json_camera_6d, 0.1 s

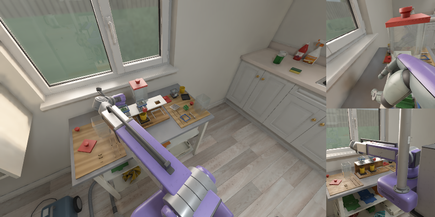R -311 -72 924, -35 1 94, 89 -32 33, 12, tips 15 26 122, 15 69 123, 7 36 86, -9 31 78, -18 32 70. Base. Camera 874, 0 -71 -71
{"arm": {"position": [-0.311, -0.072, 0.924], "rotation": [-0.306, -0.946, -0.102, 0.887, -0.323, 0.330], "gripper": 0.012, "thumb": [0.015, 0.026, 0.122], "index": [0.015, 0.069, 0.123], "middle": [0.007, 0.036, 0.086], "ring": [-0.009, 0.031, 0.078], "little": [-0.018, 0.032, 0.070]}, "base": [0.000, 0.000, 0.000]}

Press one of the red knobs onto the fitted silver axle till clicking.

{"arm": {"position": [-0.315, -0.071, 0.925], "rotation": [-0.343, -0.935, -0.088, 0.870, -0.352, 0.344], "gripper": 0.013, "thumb": [0.015, 0.024, 0.122], "index": [0.015, 0.071, 0.123], "middle": [0.006, 0.036, 0.086], "ring": [-0.009, 0.031, 0.077], "little": [-0.018, 0.032, 0.070]}, "base": [0.000, 0.000, 0.000]}
